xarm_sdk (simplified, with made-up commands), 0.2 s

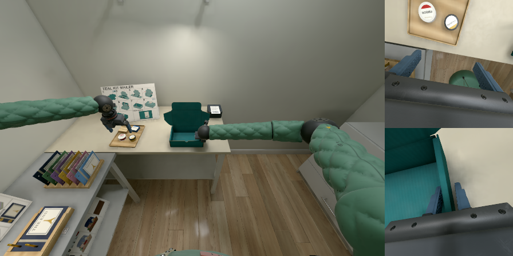R 824 -71 825, 58 0 -82, 1 -100 0, 26. L 737 441 980, 14 0 -99, -3 -100 0, 110. Base. Head 0 42. Camera 147 4 1543, 74 0 -68, 0 -100 0
right.set_servo_cartesian([824.5, -71.0, 824.9, 179.8, -35.3, 0.4])
right.set_gripper_position(201)
left.set_servo_cartesian([737.2, 440.9, 979.6, -179.9, -8.0, -1.8])
left.set_gripper_position(849)
base.move(0.0, 0.0, 0.0)
head.move(0.0, 42.1)

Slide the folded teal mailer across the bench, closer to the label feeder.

right.set_servo_cartesian([820.5, -70.9, 837.4, 179.8, -35.6, 0.4])
left.set_servo_cartesian([740.8, 483.2, 989.6, -180.2, -1.9, -2.3])
base.move(0.0, 0.1, 0.0)
head.move(0.1, 42.1)
